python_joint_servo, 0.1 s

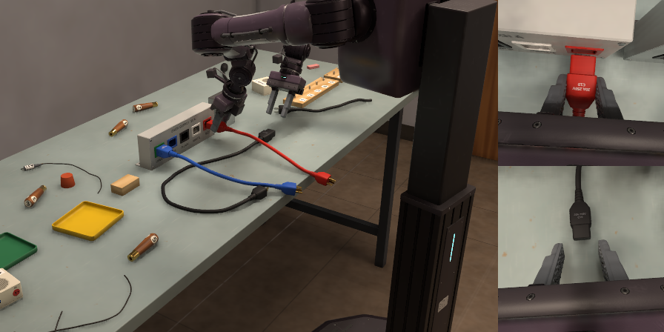R joints 56 34 -67 72 -72 7 16, 509 -84 72, -12 56 -82, 98 20 0, 42. L joints 77 20 -106 77 -58 -31 156, 590 88 54, 43 9 -90, 20 -98 0, 33. Torso joints 844. Base. Camera -762 1279 834, 64 -62 -45, -70 -71 0
right.servo_j([0.973, 0.593, -1.174, 1.250, -1.252, 0.115, 0.287])
right.gripper.move(0.042)
left.servo_j([1.352, 0.342, -1.845, 1.349, -1.004, -0.546, 2.722])
left.gripper.move(0.033)
torso.move(0.844)
base.move(0.000, 0.000, 0.000)

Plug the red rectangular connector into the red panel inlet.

right.servo_j([0.973, 0.591, -1.174, 1.247, -1.252, 0.115, 0.286])
left.servo_j([1.350, 0.336, -1.842, 1.328, -0.995, -0.544, 2.715])
left.gripper.move(0.000)
